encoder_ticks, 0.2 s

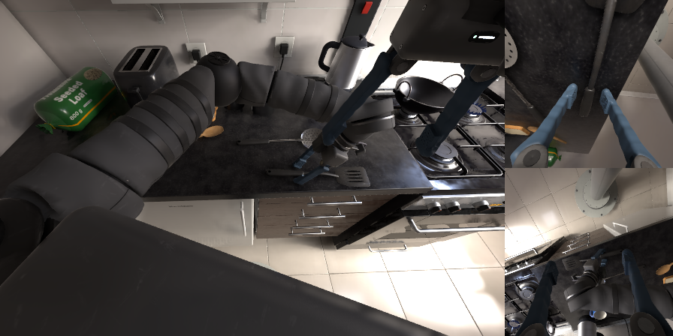R joints 115 32 -72 119 -104 133 -143, 327 -94 1218, 0 0 -100, -16 99 0, 124. L joints 91 -1 -100 83 -132 132 -38, 442 -19 929, -11 41 -91, -96 -26 0, 46. Camera 88 23 1416, 54 18 -82, 32 -95 0
3357,2414,1233,3403,866,3563,421,124,3078,2032,905,2993,541,3548,1611,46

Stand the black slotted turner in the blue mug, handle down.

3357,2414,1233,3403,866,3563,420,124,3077,2024,904,2981,542,3547,1608,6
